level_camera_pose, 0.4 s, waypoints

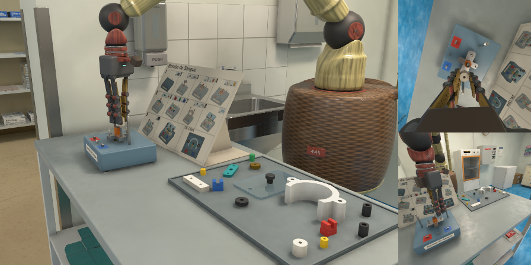R -235 259 1077, 0 100 0, 56 0 83, 22. Camera 401, 0 28 96, 100 0 0
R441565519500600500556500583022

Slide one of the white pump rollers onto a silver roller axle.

R441568519500600500556500583012
